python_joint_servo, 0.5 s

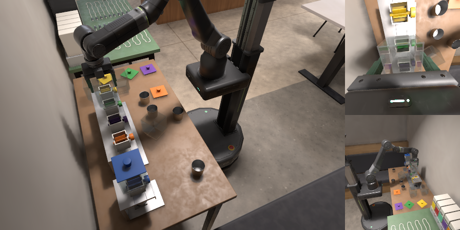R joints -14 44 58 0 78 104, 663 89 289, 0 0 -100, -100 0 0, 88. Torso joints 475. Base. Camera 652 853 912, -24 -61 -76, -92 39 -1
arm.servo_j([-0.253, 0.769, 1.015, 0.002, 1.359, 1.823])
arm.gripper.move(0.088)
torso.move(0.475)
base.move(0.000, 0.000, 0.000)

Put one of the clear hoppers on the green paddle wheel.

arm.servo_j([-0.252, 0.773, 1.022, 0.002, 1.348, 1.824])
arm.gripper.move(0.077)
